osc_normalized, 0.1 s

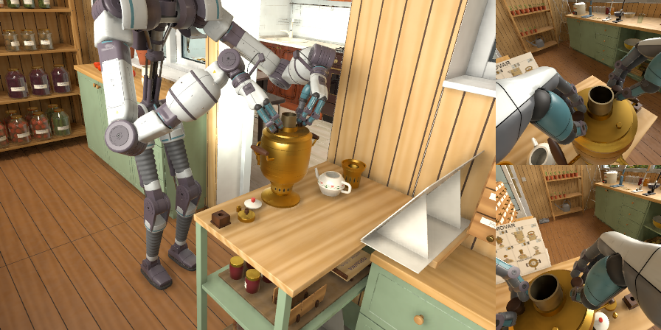R 662 -19 307, 38 43 -82, 74 -67 -1, 16, tips 21 39 153, 34 76 155, 9 75 154. L 682 105 306, -21 -38 -90, -87 48 0, 15, tips 22 -40 152, 34 -75 154, 9 -77 153. Base. Camera 1365 -955 708, -59 68 -43, 74 67 5

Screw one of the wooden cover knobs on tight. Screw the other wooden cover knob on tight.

[-0.002, -0.001, 0.000, 0.005, -0.004, -0.037, 0.99, 0.000, -0.007, 0.003, 0.000, 0.000, 0.000, 0.000, 0.000, 0.000, 0.000, 0.002, 0.000, -0.004, -0.001, -0.034, 1.00, 0.000, 0.000, 0.000, 0.000, 0.000, 0.000, 0.000, 0.000, 0.000, 0.000, 0.000, 0.000]
